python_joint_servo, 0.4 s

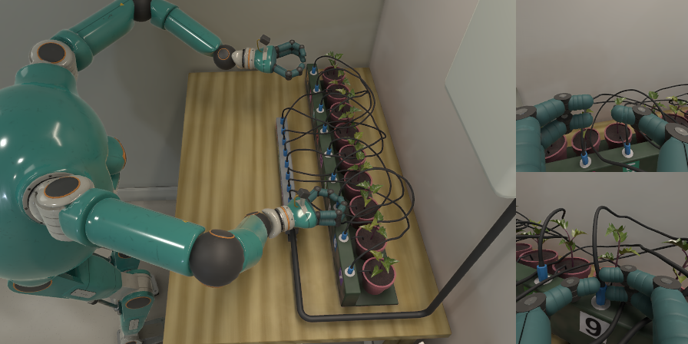R joints 112 73 -125 110 -27 -65 -138, 669 -289 107, 100 4 -8, 5 -99 16, 1, tips 0 -11 129, 12 5 130, -12 10 130. L joints 102 65 -88 96 148 32 29, 739 112 226, 89 -46 2, -45 -88 -14, 19, tips 0 19 129, 12 -17 131, -12 -17 130. Torso joints 401. Base. Camera 262 -801 1009, 21 58 -78, 94 -34 -1
right.servo_j([1.948, 1.267, -2.174, 1.916, -0.478, -1.140, -2.413])
right.gripper.move(0.001)
right.move_thumb(0.000, -0.011, 0.129)
right.move_index(0.012, 0.005, 0.130)
right.move_middle(-0.012, 0.010, 0.130)
left.servo_j([1.785, 1.132, -1.529, 1.672, 2.578, 0.561, 0.514])
left.gripper.move(0.019)
left.move_thumb(0.000, 0.019, 0.129)
left.move_index(0.012, -0.017, 0.131)
left.move_middle(-0.012, -0.017, 0.130)
torso.move(0.401)
base.move(0.000, 0.000, 0.000)

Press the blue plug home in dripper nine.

right.servo_j([1.945, 1.269, -2.176, 1.911, -0.482, -1.132, -2.415])
right.gripper.move(0.000)
right.move_thumb(0.000, 0.005, 0.118)
right.move_index(0.012, -0.009, 0.121)
right.move_middle(-0.012, -0.003, 0.123)
left.servo_j([1.791, 1.131, -1.529, 1.670, 2.582, 0.558, 0.512])
left.move_index(0.012, -0.018, 0.131)
left.move_middle(-0.012, -0.018, 0.131)
